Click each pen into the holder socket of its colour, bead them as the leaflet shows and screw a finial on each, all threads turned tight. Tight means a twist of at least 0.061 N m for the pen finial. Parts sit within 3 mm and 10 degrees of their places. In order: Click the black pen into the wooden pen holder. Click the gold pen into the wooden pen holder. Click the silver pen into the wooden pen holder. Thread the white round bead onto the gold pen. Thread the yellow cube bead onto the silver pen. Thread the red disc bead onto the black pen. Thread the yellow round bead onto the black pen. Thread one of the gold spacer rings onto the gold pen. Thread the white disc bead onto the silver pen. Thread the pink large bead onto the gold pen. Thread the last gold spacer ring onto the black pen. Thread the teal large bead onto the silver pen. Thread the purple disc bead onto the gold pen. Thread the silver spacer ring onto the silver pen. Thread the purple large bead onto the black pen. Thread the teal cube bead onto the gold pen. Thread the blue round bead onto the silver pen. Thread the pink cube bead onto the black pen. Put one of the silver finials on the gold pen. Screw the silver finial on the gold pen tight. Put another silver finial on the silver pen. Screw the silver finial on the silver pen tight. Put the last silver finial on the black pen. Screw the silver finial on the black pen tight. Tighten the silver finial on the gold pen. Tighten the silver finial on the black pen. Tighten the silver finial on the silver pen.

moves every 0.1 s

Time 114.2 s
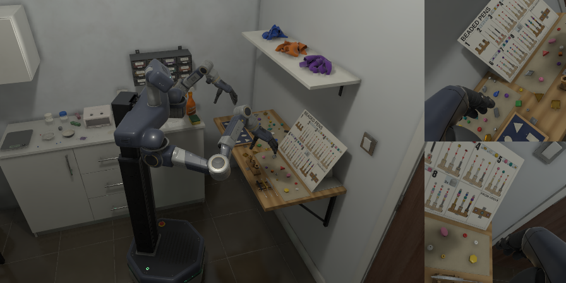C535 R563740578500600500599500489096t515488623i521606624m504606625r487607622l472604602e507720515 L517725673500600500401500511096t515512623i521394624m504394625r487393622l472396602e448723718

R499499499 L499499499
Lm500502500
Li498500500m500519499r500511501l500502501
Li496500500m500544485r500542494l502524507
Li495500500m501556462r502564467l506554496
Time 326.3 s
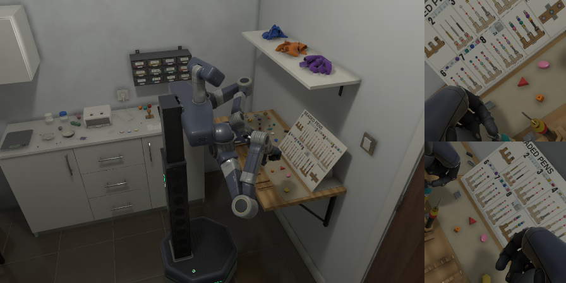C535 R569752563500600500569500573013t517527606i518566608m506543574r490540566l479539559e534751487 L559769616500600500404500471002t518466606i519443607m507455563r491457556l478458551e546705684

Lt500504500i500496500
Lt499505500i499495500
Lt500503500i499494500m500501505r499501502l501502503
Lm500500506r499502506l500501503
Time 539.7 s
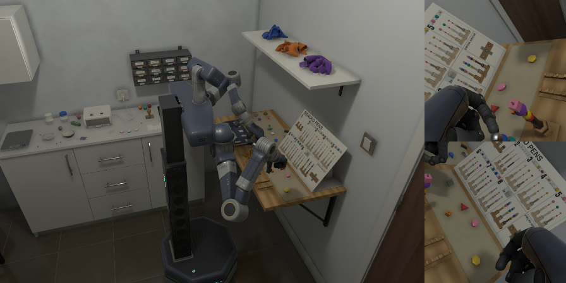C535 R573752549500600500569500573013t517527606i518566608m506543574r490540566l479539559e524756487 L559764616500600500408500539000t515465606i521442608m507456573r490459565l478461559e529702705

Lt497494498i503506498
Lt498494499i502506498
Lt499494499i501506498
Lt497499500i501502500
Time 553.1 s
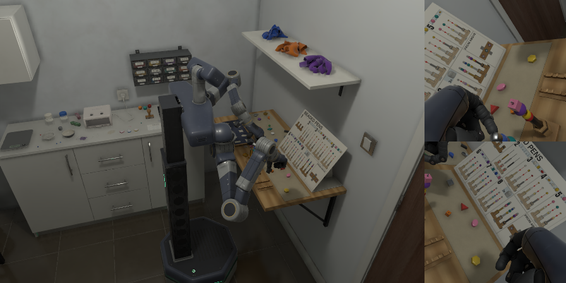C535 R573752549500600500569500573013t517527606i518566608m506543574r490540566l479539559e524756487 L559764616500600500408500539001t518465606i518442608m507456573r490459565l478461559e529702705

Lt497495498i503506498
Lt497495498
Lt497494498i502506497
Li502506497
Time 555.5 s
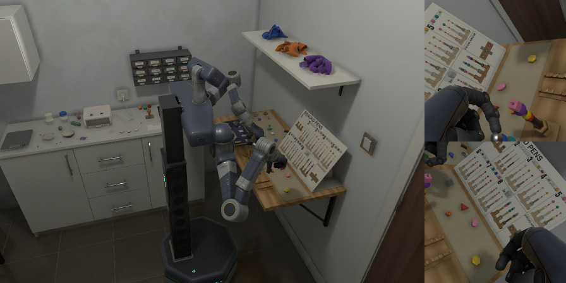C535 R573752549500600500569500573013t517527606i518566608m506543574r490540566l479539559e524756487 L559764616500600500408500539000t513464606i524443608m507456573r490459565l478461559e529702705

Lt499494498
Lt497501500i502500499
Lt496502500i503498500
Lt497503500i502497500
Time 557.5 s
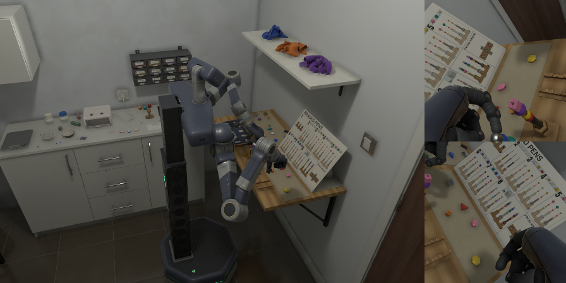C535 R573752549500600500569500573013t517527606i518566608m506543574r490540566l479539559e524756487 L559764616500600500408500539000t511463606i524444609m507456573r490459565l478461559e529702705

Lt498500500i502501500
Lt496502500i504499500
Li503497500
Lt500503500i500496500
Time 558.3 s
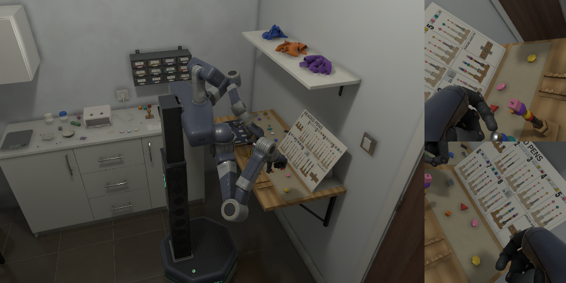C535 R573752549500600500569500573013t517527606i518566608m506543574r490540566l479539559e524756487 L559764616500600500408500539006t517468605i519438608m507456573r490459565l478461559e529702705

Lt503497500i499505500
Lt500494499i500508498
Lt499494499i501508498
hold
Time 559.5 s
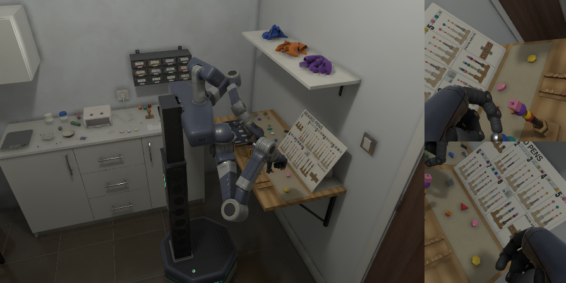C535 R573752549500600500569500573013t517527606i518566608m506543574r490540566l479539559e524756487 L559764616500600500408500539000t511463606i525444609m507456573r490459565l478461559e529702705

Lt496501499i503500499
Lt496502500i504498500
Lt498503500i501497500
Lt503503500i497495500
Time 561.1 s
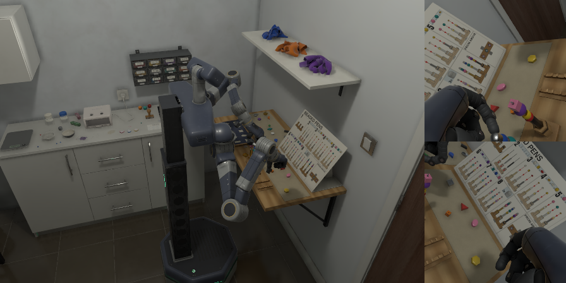C535 R573752549500600500569500573013t517527606i518566608m506543574r490540566l479539559e524756487 L559764616500600500408500539000t515464606i521443608m507456573r490459565l478461559e529702705

Lt497494498
Li501507497
Lt498494498
Lt496500500i502501499
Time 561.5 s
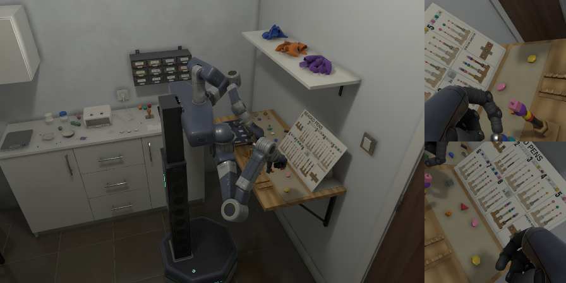C535 R573752549500600500569500573013t517527606i518566608m506543574r490540566l479539559e524756487 L559764616500600500408500539000t511463606i525444608m507456573r490459565l478461559e529702705

Lt496502500i504498499
Li503497500
Lt501503500i499496500
Lt506503500i494495500
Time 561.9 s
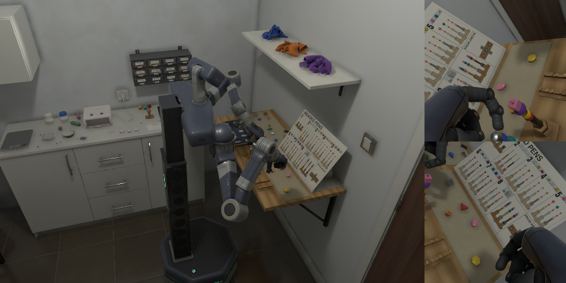C535 R573752549500600500569500573013t517527606i518566608m506543574r490540566l479539559e524756487 L559764616500600500408500539002t509465606i527441608m507456573r490459565l478461559e529702705

Lt510503500i491496500
L499500500t509502500i492498500
Lt506499500i496502500
Lt502496499i499506499
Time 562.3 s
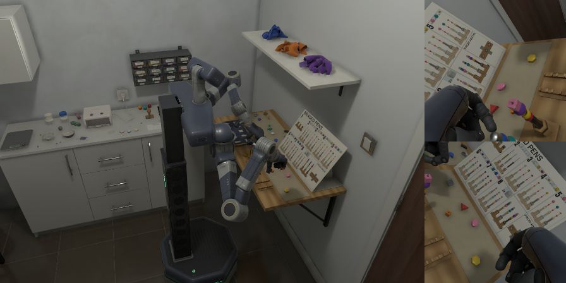C535 R573752549500600500569500573013t517527606i518566608m506543574r490540566l479539559e524756487 L559765616500600500408500539005t519467606i518439608m507456573r490459565l478461559e530703705

Lt500494498i501508498
Lt499495498i501507498
hold
Lt498496499
Lt497495498i502505498
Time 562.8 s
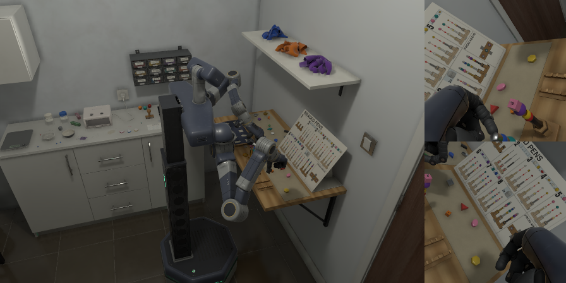C535 R573752549500600500569500573013t517527606i518566608m506543574r490540566l479539559e524756487 L559764616500600500408500539001t518465606i519442608m507456573r490459565l478461559e530703705

Lt497495498i503505498
Lt496494498i503506498
Li503506498
Lt497494499i501507498
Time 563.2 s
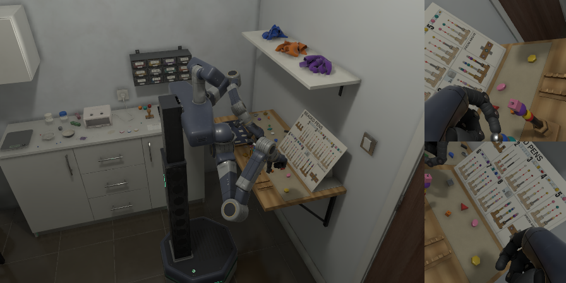C535 R573752549500600500569500573013t517527606i518566608m506543574r490540566l479539559e524756487 L559764616500600500408500539000t513464606i524443608m507456573r490459565l478461559e530703705

Li501507497
Lt497499500i502502499
Lt496501499i503499499
Lt496502499i503497499
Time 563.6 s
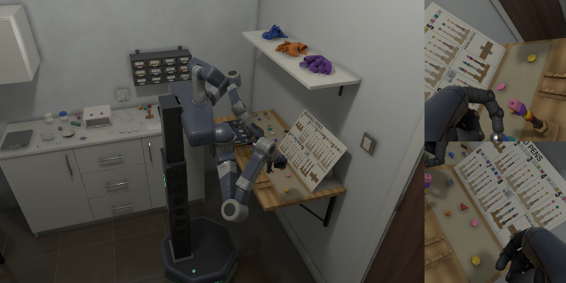C535 R573752549500600500569500573013t517527606i518566608m506543574r490540566l479539559e524756487 L559765616500600500408500539000t509464606i527444608m507456573r490459565l478461559e530703705

Lt499503500i501496500
Lt504503500i496495500
Lt509503500i492496500
Lt510502500i491497500
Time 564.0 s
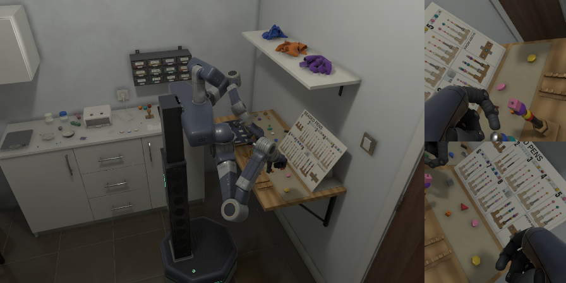C535 R573752549500600500569500573013t517527606i518566608m506543574r490540566l479539559e524756487 L559765616500600500408500539005t514467605i522438608m507456573r490459565l478461559e530703705

Lt507500500i494500500
Lt503498499i498504499
Lt501495499i500507499
Lt500494499i501508499
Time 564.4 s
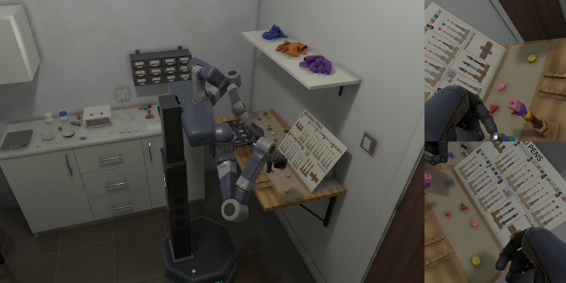C535 R573752549500600500569500573013t517527606i518566608m506543574r490540566l479539559e524756487 L559765616500600500408500539002t519465605i518442607m507456573r490459565l478461559e530703705

Lt499495499
Lt498496499
Lt498496498i502505498
Lt497495498
Lt497495498i503505497
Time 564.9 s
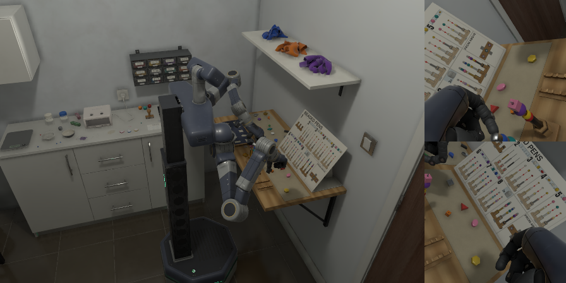C535 R573752549500600500569500573013t517527606i518566608m506543574r490540566l479539559e524756487 L559764616500600500408500539000t517465606i520443608m507456573r490459565l478461559e529703705

Lt496494498i503506497
Lt497494498
Lt498494499i501506498
Li500506498
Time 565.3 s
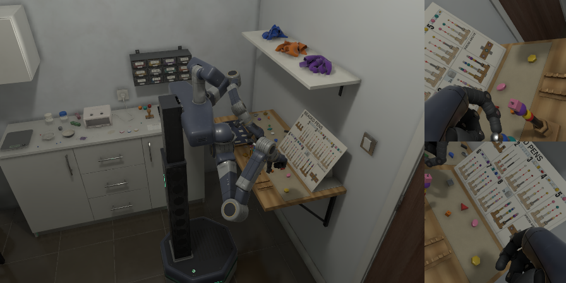C535 R573752549500600500569500573013t517527606i518566608m506543574r490540566l479539559e524756487 L559764616500600500408500539000t512463606i524444608m507456573r490459565l478461559e529702705

Lt499497499i501504499
Lt496501499i502500499
Lt495502500i503497500
Lt497503500i501496500
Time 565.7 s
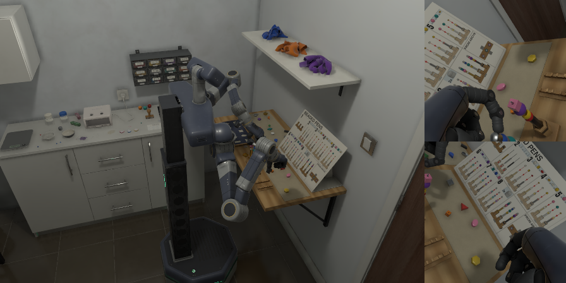C535 R573752549500600500569500573013t517527606i518566608m506543574r490540566l479539559e524756487 L559765616500600500408500539000t508463605i527444608m507456573r490459565l478461559e530703705

Lt503503500i498495500
Lt508503500i494496500
Lt510503500i492497500
Lt499500500i501500500
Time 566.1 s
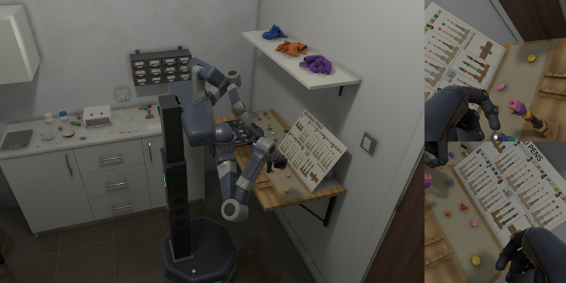C535 R573752549500600500569500573013t517527606i518566608m506543574r490540566l479539559e524756487 L559765616500600500408500539005t515467606i522438608m507456573r490459565l478461559e530703705

Lt501501501i499499500m500500501
Lt502502501i496498500m499501502r500500501
hold
hold
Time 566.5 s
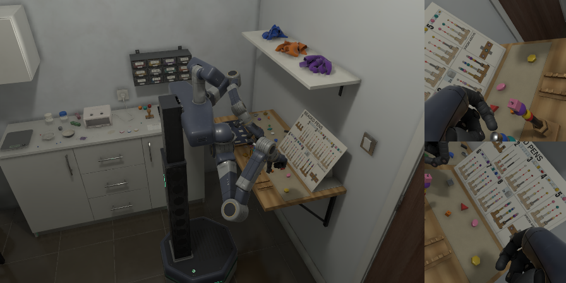C535 R573752549500600500569500573013t517527606i518566608m506543574r490540566l479539559e524756487 L559765616500600500408500539007t517469607i519437608m506457574r490459566l478461559e530703705

hold
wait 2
Lt500495500i501505500
hold
Li501505500
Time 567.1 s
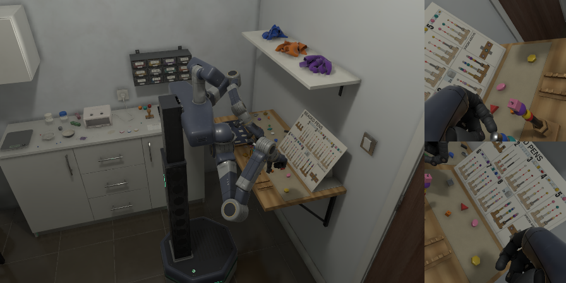C535 R573752549500600500569500573013t517527606i518566608m506543574r490540566l479539559e524756487 L559765616500600500408500539002t517466607i519440608m506457575r490459566l478461559e530703705

Lt500499500i500505500
Lt500503499i500501499
L499500501t500500498i500503498m500500498r500500499l501500499
Lt500498498m501500497r500500497l501500497
Li500504498
L498499501m500500497r500500497
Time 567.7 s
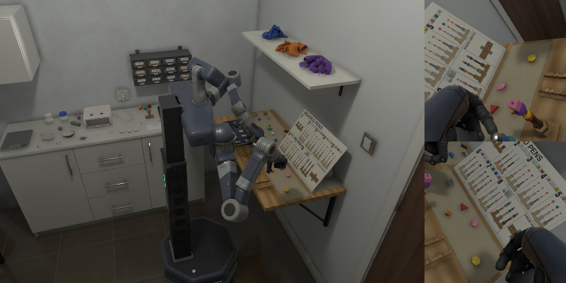C535 R573752549500600500569500573013t517527606i518566608m506543574r490540566l479539559e524756487 L559765616500600500408500539001t517466606i518442608m507457572r490459564l479461557e529703705

Li501504499m500500497r500500497l500500498
Lt501498499m500500497l500500498
Lm500500497r500500497l500500498
Lt500498499m500500497l500499498
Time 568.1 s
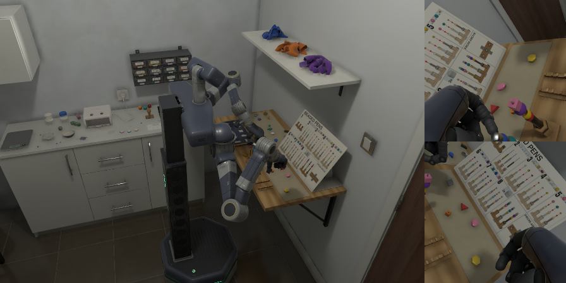C535 R573752549500600500569500573013t517527606i518566608m506543574r490540566l479539559e524756487 L559765616500600500408500539001t518466606i519443608m507457568r490460561l479460555e529703705

Lr500499498
Li500504498m500499498
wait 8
Li500501499m500500501r500500501l500500501
Lt500502500i500496500m500500502r500500502l500500502
Li500495500m500500503r500501503
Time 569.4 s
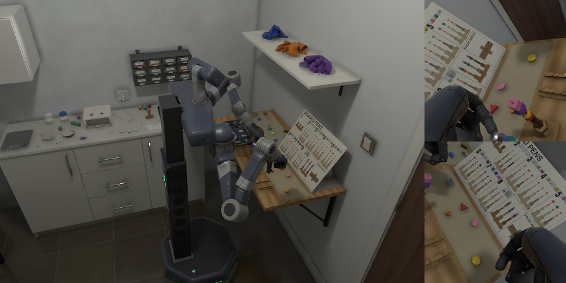C535 R573752549500600500569500573013t517527606i518566608m506543574r490540566l479539559e524756487 L559765616500600500408500539003t517466606i518440608m507456567r490459560l478460554e529703705

Lt501502500m500500503l500501502
Lm500500503r500500502l501501502
Lr500500502
Lt501500500i500501500m500500502r500500502l500500502
Lt501498499i500503499l500500501
Lt500496499i500507499r500500501l500500501
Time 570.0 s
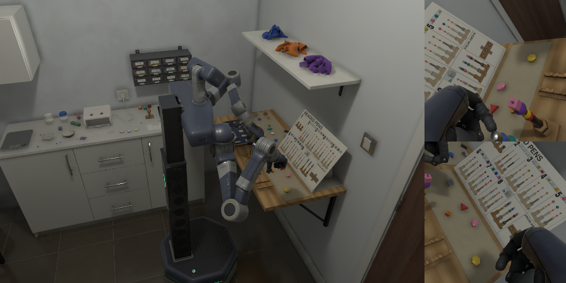C535 R573752549500600500569500573013t517527606i518566608m506543574r490540566l479539559e524756487 L559765616500600500408500539005t519467605i518439608m507456571r490460564l479460557e529703705

Lt500494499i501508499m500500501r500500501
Lt499495499i501507499
Lt498496499
Ll500500501
Lt497496498i502505497m500500501r500500501
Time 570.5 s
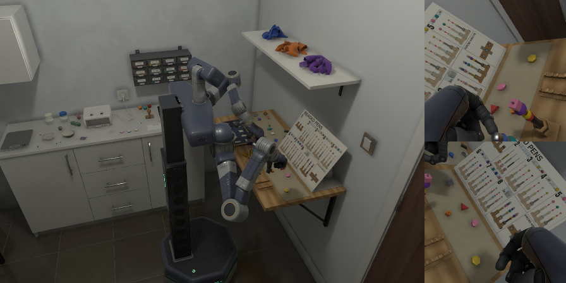C535 R573752549500600500569500573013t517527606i518566608m506543574r490540566l479539559e524756487 L559764616500600500408500539000t517465606i518442609m507456572r490460565l479461558e529703705

Lt497495498i503506497
Lt497495498i504506497
Lt497494499i503507498
hold
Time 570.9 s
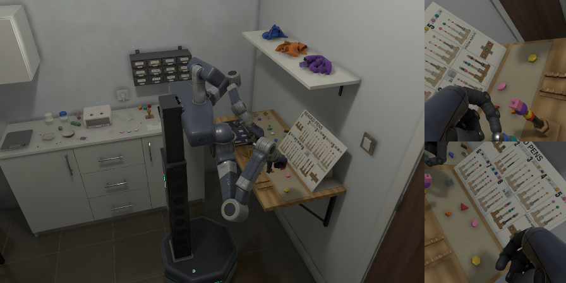C535 R573752549500600500569500573013t517527606i518566608m506543574r490540566l479539559e524756487 L560764616500600500408500539000t513463606i524444609m507456572r490460565l479461559e529703705

hold
Lt499496499i499505498
Lt497499499i501501498
Lt495502500i503498499
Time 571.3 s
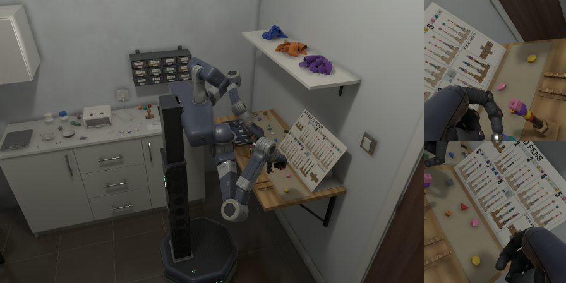C535 R573752549500600500569500573013t517527606i518566608m506543574r490540566l479539559e524756487 L559764616500600500408500539000t510462606i526444608m507456572r490460565l479461559e529702705

Lt497503500
Lt501504500i500496500
Lt506503499i496496500
Lt509503499i492496500
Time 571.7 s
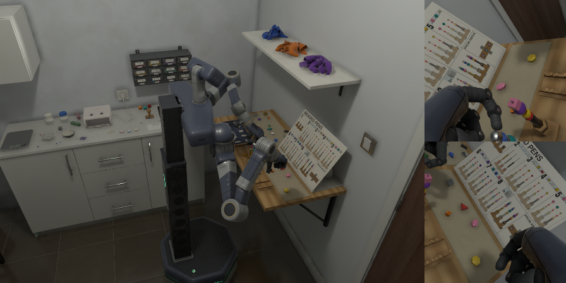C535 R573752549500600500569500573013t517527606i518566608m506543574r490540566l479539559e524756487 L559765616500600500408500539003t511466605i525440608m507456572r490460565l479461559e529703705

Lt501500500i499500500
Lt500501501i500499500
Lt502502502i496498500m500500502l500500501
Lt505503501
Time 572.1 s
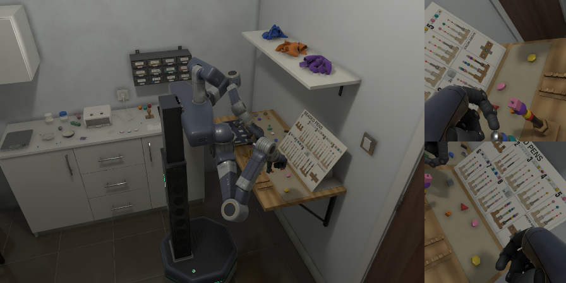C535 R573752549500600500569500573013t517527606i518566608m506543574r490540566l479539559e524756487 L559765616500600500408500539006t515468606i521437608m507456573r490460566l478461559e529703705

hold
hold
hold
hold
L499500500500497500500
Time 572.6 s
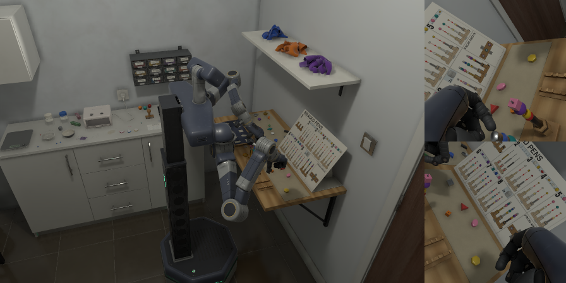C535 R573752549500600500569500573013t517527606i518566608m506543574r490540566l479539559e524756487 L559765616500600500408500539008t518469606i518437608m507456574r490460566l478461560e529703705

L498500500500485500500
L498499500500473500500e521489474
L497499500500468500500
L498499500501467499500
